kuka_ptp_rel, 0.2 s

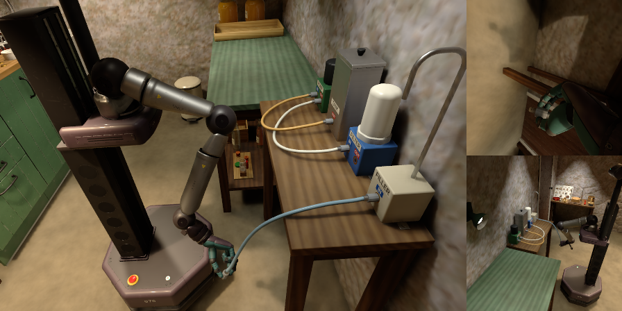R joints 7 115 -31 90 6 -66 -39, 353 -307 503, 18 -78 -60, 85 43 -31, 17, tips 15 28 124, 24 60 126, 6 60 125, -10 40 65, -21 39 59. Torso joints 680. Base. Camera 434 -797 1402, -3 78 -62, 100 -2 -7

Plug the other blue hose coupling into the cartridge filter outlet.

PTP_REL {A1 -0.57, A2 -0.80, A3 0.26, A4 1.20, A5 0.03, A6 -0.26, A7 0.00}
GRIP(0.1)
SET_thumb({thumb_x 2.0, thumb_y 14.5, thumb_z -7.6})
SET_index({index_x -1.5, index_y -7.5, index_z -3.6})
SET_middle({middle_x -0.5, middle_y -7.6, middle_z -4.0})
SET_ring({ring_x 0.0, ring_y 0.0, ring_z -1.0})
SET_little({little_x 0.5, little_y 0.0, little_z -1.1})
